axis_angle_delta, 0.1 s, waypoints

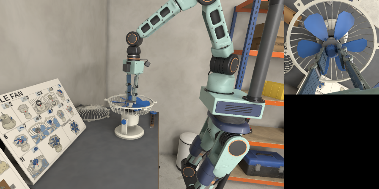R 488 90 206, 0 0 -100, -76 65 0, 29. Base. Camera 369 941 449, 7 -96 -26, -99 -9 7

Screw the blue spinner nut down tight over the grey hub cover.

position: 0.0 0.0 0.0; rotation: 0.00 0.04 -1.00 13.5; gripper: 0.0
base: 0.0 0.0 0.0
